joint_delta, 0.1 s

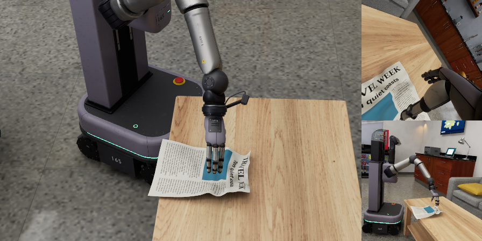R joints 129 -2 -29 90 -16 -18 59, 545 -392 545, -4 -4 -100, 51 -86 2, 81, tips 13 -9 104, 17 88 105, 3 89 105, -11 90 102. Torso joints 366. Camera 1108 -1379 1699, -42 61 -67, 85 53 -5

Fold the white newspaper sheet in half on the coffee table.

R500498494510504503506480t500513501i500485501m500487500r500488500
